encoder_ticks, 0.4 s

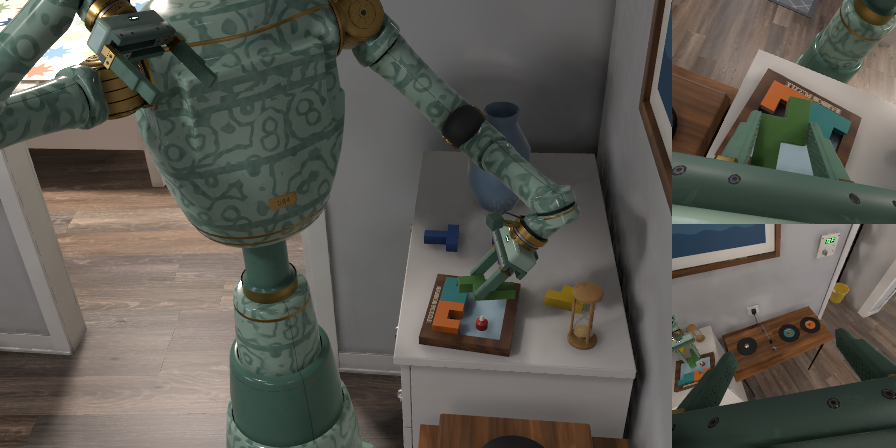R joints 103 63 -45 129 -125 108 -6, 379 -221 665, 77 34 -54, 52 -82 24, 110. L joints 30 33 -24 67 120 -128 115, 403 276 117, -30 -55 -78, -88 48 0, 50. Torso joints 606. Base. Camera 1376 -500 1118, -74 36 -57, 49 87 -7
3218,2764,1535,3515,626,3272,1985,110,2387,2418,1780,2809,3416,593,3362,50,606,0,0,2048

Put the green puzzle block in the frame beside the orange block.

3219,2763,1536,3515,627,3273,1985,110,2470,2299,1728,2606,3311,559,3166,41,605,0,0,2048
